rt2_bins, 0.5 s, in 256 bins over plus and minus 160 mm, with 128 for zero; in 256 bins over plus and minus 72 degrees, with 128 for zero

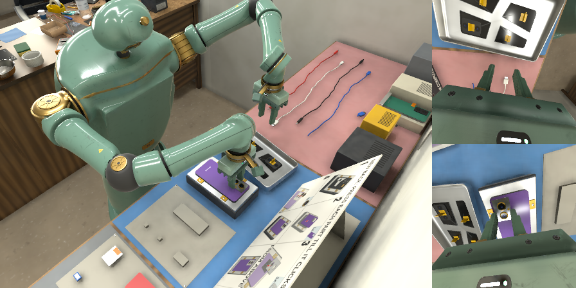R 585 21 64, 0 0 -100, 0 -100 0, 28. L 513 270 108, 0 -1 -100, -99 15 0, 40. Base. Camera 901 -401 790, -46 50 -73, 74 67 -1

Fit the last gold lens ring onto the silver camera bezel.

0 129 128 134 128 128 128 197 128 128 128 128 128 128 162 128 128 128
